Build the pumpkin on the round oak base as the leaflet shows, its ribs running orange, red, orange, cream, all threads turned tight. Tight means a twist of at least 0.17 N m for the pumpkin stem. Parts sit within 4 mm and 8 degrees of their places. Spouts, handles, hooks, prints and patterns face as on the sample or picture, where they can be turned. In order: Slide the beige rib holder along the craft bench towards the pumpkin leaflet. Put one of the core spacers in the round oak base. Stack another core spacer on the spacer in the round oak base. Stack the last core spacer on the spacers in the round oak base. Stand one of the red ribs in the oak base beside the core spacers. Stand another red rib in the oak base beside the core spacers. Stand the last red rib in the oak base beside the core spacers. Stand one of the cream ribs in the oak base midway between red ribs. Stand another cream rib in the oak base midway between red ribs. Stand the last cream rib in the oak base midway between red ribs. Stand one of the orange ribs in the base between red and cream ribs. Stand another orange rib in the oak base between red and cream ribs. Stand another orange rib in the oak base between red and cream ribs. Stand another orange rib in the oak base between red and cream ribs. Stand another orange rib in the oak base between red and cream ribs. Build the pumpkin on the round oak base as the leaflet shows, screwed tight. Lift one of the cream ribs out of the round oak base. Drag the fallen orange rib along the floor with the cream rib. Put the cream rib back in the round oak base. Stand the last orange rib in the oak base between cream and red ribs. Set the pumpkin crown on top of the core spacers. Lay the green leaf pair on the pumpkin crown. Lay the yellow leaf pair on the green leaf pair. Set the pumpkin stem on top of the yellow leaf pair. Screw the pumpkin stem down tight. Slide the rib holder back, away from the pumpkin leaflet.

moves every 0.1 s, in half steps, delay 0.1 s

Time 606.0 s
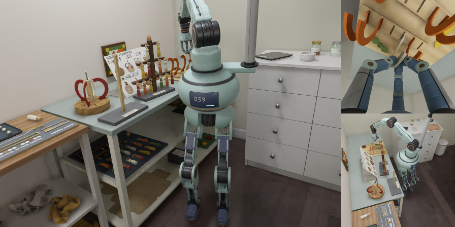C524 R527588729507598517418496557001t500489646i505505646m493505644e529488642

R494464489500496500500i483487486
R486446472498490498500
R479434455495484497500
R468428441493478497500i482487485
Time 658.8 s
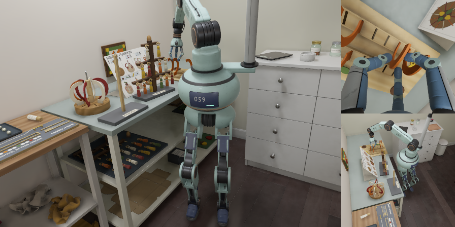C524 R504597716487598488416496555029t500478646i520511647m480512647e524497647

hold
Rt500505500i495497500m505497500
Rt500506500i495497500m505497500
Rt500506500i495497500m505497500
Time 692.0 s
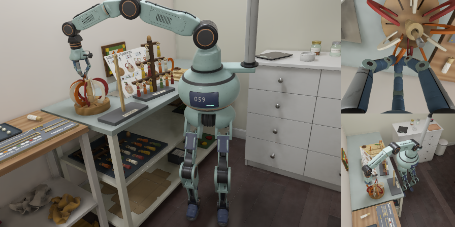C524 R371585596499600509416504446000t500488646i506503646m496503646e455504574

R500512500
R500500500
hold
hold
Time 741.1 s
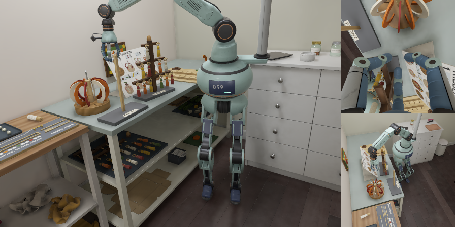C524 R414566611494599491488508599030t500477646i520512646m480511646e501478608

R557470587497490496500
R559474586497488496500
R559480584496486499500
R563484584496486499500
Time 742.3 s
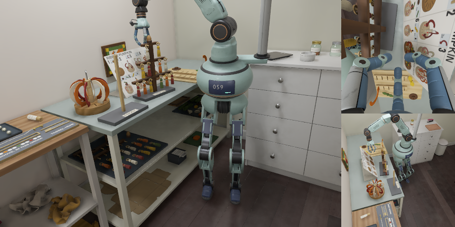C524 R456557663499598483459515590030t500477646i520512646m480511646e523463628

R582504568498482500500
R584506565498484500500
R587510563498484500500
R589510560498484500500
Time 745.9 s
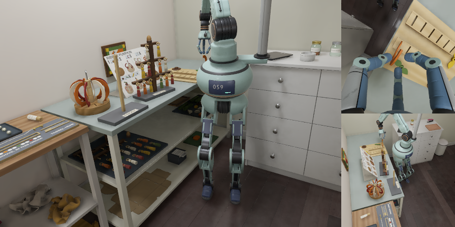C524 R556588714494598483416504554030t500477646i520512646m480511646e563465664

R498506500
R496518501500500502500
R496528499
R498534498
R498532498500502500500
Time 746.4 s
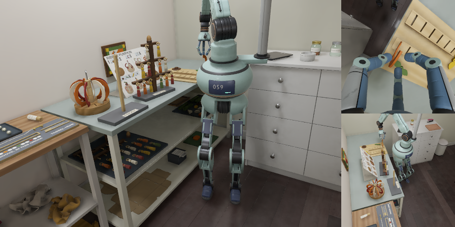C524 R556591714493598483416503554030t500477646i520512646m480511646e562467666

R498526498
R498518498
hold
hold
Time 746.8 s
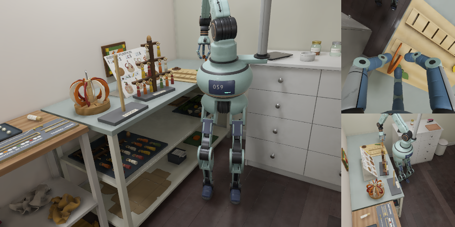C524 R555598714493598483416503555030t500477646i520512646m480511646e562469670

Rt500504500i496498500m504498500
hold
Rt500504500i496498500m504498500
Rt500504500i496498500m504498500
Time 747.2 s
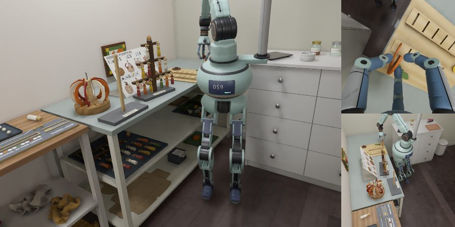C524 R555597714493598483416503555024t500480646i518510646m483510646e562469669

Rt500504500i496498500m504498500
Rt500504500i496497500m504498500
Rt500504500i496497500m504498500
Rt500504500i496497500m504497500
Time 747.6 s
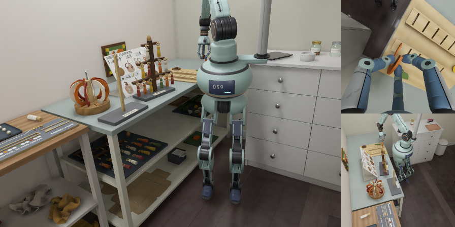C524 R555597714493598483416503555013t500486646i513507647m487508646e562469669

Rt500504500i496498500m504497500
Rt500499500i495497500m504497500
Rt500499500i495497500m505497500
Ri494496499m503498499
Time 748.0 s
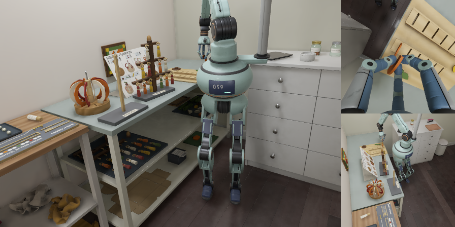C524 R555597714493598483416503555007t500486647i509505647m491506647e562469669

Rt500505498i495497497m505497497
Rt500512494i488493491m512493491
Rt500517491i482489485m519489486
Rt500518491i480488485m520488485
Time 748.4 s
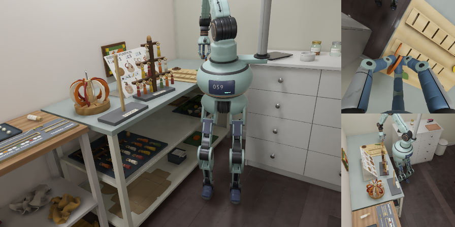C524 R555597714493598483416503555002t500487646i506504646m493504646e562469669

Ri481489486
R500494500t500516491
R500486500
R502478500
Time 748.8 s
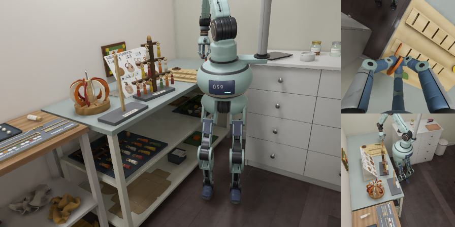C524 R555596714493598483416503555000t500489646i505504645m494504645e562469669

R502474500
R500474500
R500478500
R500488500
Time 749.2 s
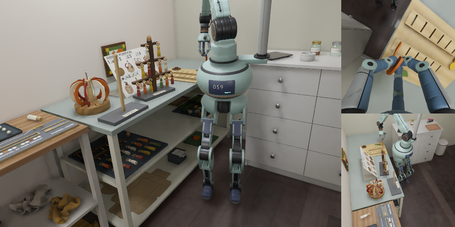C524 R556591714493598484417503555000t500489646i505504645m494504645e562466665

hold
hold
R495500497504498497500
R493500493507498495500
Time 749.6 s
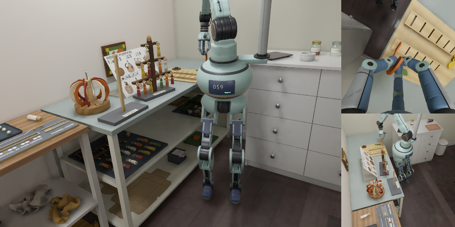C524 R556590714493598484417503555000t500489646i505504645m494504645e562466665

R488502490511498492500
R486502489510498490500
R486502489512498488500
R485502487512498490500
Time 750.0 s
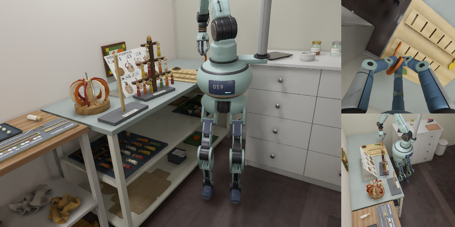C524 R553591712500600491416505554000t500490646i505504645m494504645e558463660

R485502487510498490500
R486502489510498490500
R488502492509498492500
R491502494507498495500
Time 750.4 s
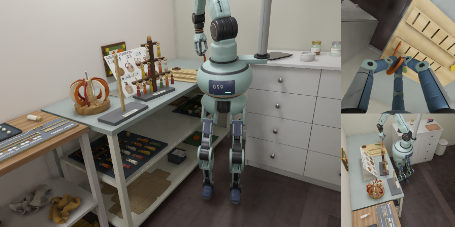C524 R551591710507600499416507553000t500490646i505504645m494504645e554462657

hold
hold
hold
R500502500502500500500
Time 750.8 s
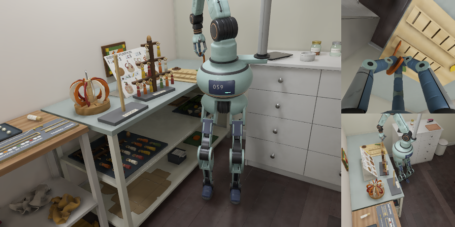C524 R549591709509600502415507553000t500490646i505504645m494504645e553461656

R502506498504502499500
R502508498504502499500
R500508500
R500508500
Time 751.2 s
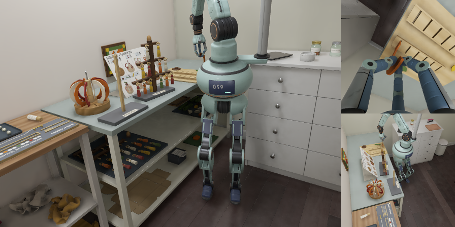C524 R550593709510599504416506553000t500490646i505504645m494504645e553461656

R500510500
R500512500
R500512500
R500512500i481490486
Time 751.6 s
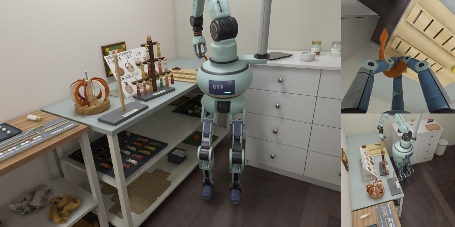C524 R550595709510599504416506553000t500492644i505502645m494502645e552462657

R500512500
R500510500t500500503i498500502m502501502
R500510500
R500510500t500502501
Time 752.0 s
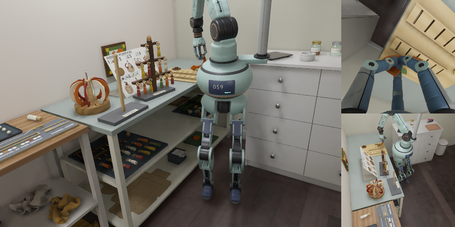C524 R550597709510599504416506553000t500491646i506503647m493502647e552463659

Ri495498498m505498498
R500502500t500510495i486493492m514493492
Rt500516491i479488485m521488485
Rt500519489i476486481m524487482
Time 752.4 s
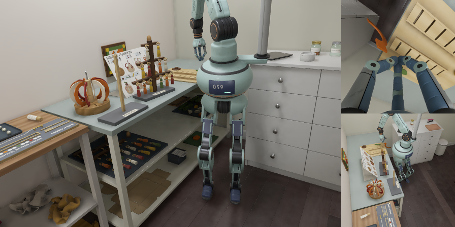C524 R550598709510599504416506553000t500492647i506503648m494503648e551464660

Rt500518489m524487482
hold
Ri477487482
Rt500512493i483490488m518491488
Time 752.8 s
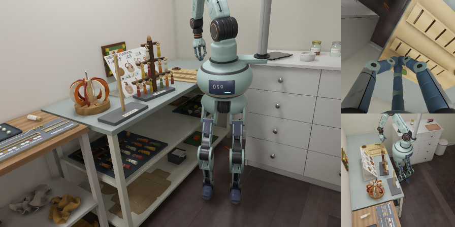C524 R550598709510599504416506553000t500493646i505503648m494502647e551464660

Rt500505497i492495494m509495494
Rt500502498i495497496m505497496
Ri495497496
Rm505497497
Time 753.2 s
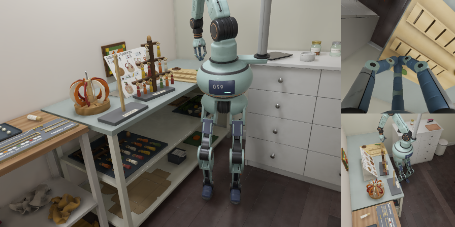C524 R550598709510599504416506553000t500492647i506503647m494503647e551464660

hold
hold
hold
hold
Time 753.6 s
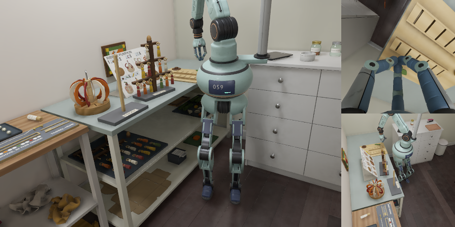C524 R550598709510599504416506553000t500492646i506503647m493503647e551464660

hold
hold
hold
Ri495497497
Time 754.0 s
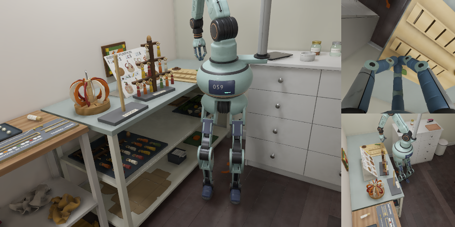C524 R550598709510599504416506553000t500492646i506503647m493503647e551464660

hold
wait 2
B501503500
B503508500
B505514500
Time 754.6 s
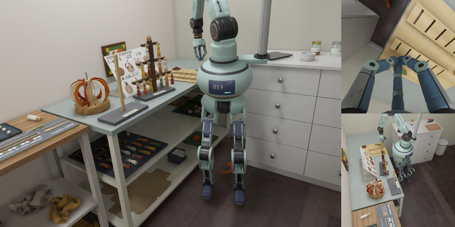C524 R550599709510599504416506553000t500492646i506503647m493503647e552464660

B507518500
Rm505497497 B509522500
B511525500
B512529500
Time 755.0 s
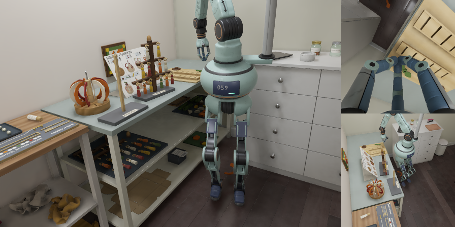C524 R557599703510599504416506553000t500492646i506503647m493503647e560464653

B512531500
B513534499
B514536499
B515537500
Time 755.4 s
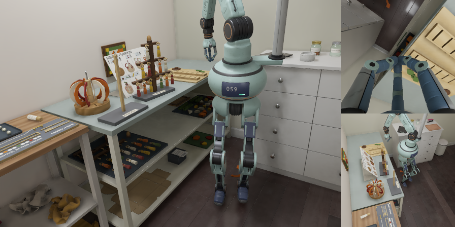C524 R568599695510599504416506554000t500492646i506503647m493503647e569464646

B515538500
B515537500
B514536500
B514535500
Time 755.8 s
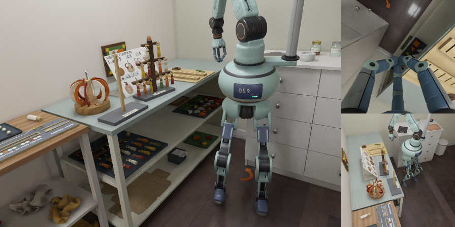C524 R582598684510599504416506554000t500492646i506503647m493503647e583464635

B513533500
B512530500
B511527500
B509524500
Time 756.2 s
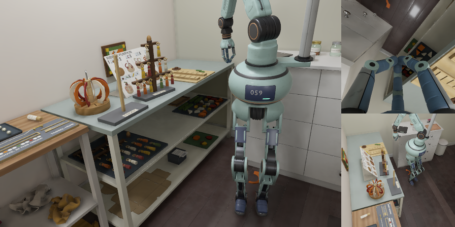C524 R594598675510599504416506554000t500492646i506503647m493503647e596464626

B508520499
Ri496496497 B506515499
B504511500
B502506500
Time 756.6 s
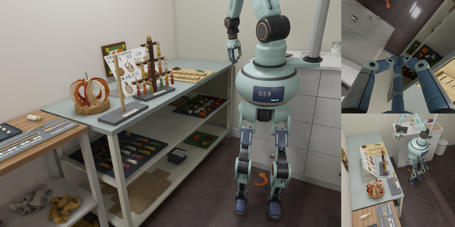C524 R602598669510599504416506554000t500492646i506503647m493503647e603464620

Ri495497497
hold
hold
hold
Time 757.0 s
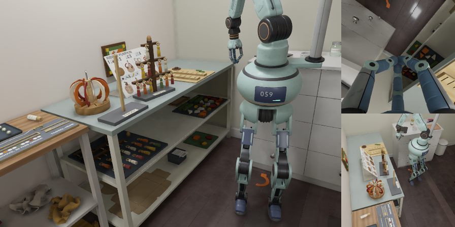C524 R603598668510599504416506554000t500491646i507503647m493503647e605464619

hold
hold
R500506502e500506500
R500514502e498516500
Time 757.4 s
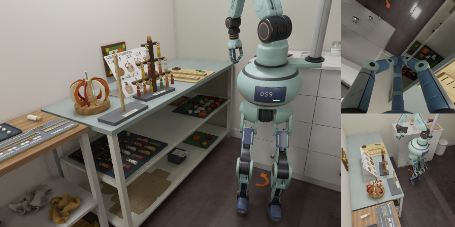C524 R603598668510599504416506554000t500491646i506503647m493503647e605464619

R501524504e498524498
R500532502e498532498
R500540500e496540499
R500546500e496544501
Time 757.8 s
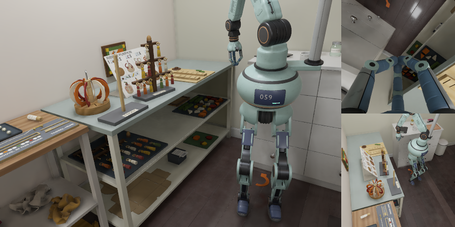C524 R603605669510599504416506554000t500491646i506503647m493503647e604471619

R500552500e495548507
R500550498e495544505
R500546498e495542505
R500540498m504497497e496538501
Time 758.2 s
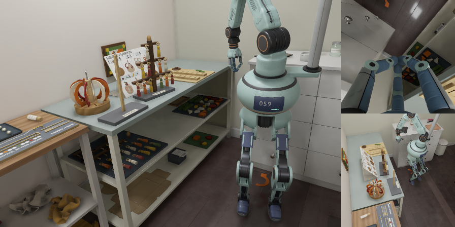C524 R603614669510599504416506554000t500491646i506503647m493503647e603479620

R500540498t500503498e498538500
R500542498e496540501
R502542500e498540500
R500542500e498540500
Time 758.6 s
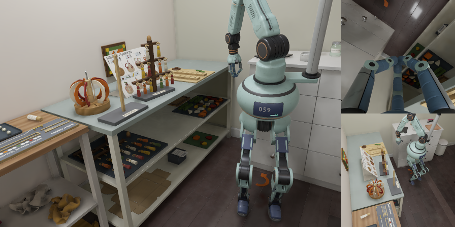C524 R603623668510599504416506554000t500491646i506503647m493502647e602488621

R500540500e498540498
R500542498e496542499
R500540498e497542496
R500542500e497542496
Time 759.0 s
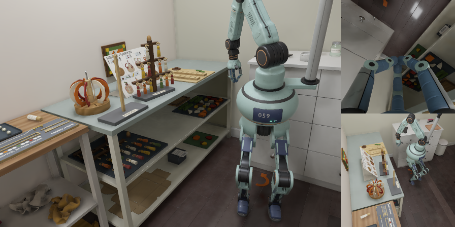C524 R603634668510599504416506554000t500491646i506503647m493502647e602499620

R500546500e496546499
R500546500e495546497
R500544498e497546494
R500542498e497546493
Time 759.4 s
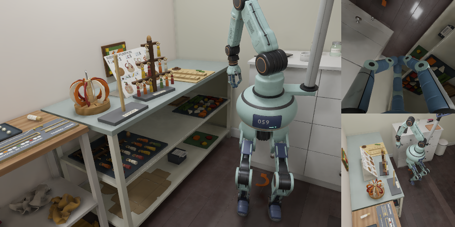C524 R603642668510599504416506554000t500491646i506503647m493502647e601507620

R500540500e497544493
R500540500e498544492
R500542500e498546492
R500542500e498546490
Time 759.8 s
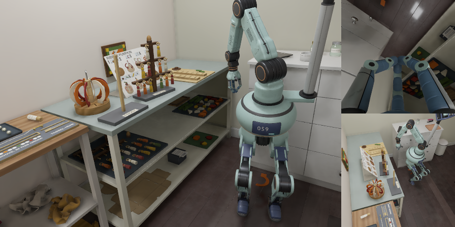C524 R603652668510599504416506554000t500491646i506503647m493502647e600519618

R500542500e498546490
R500540500e498546492
R500540500e499544494
R500536500e499540494
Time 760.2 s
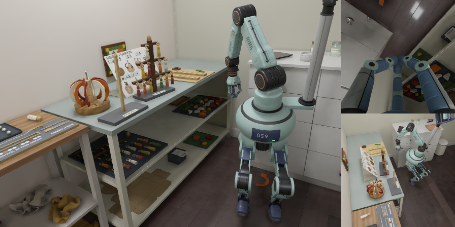C524 R603661668510599504416506554000t500491646i506503647m493502647e600529617

R500528502e501532494
R500518502e499522496
R500510500t500504499
R500504500
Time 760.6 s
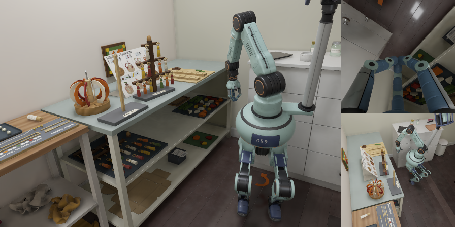C524 R603666668510599504416506554000t500491646i506503647m493502647e600534616

Ri495496497
Rm505497497
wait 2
R500500500
R500494500e500494500
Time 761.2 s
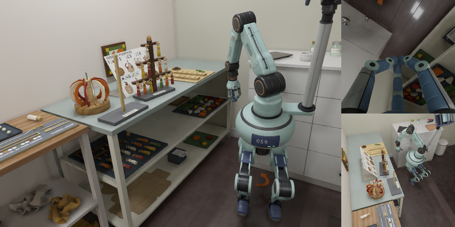C524 R603667668510599504416506554000t500491647i506503647m493503647e600534616

R500484502e500484500
R500474502e500474502
R500466500i495497497e500464502
R500458500e502456502
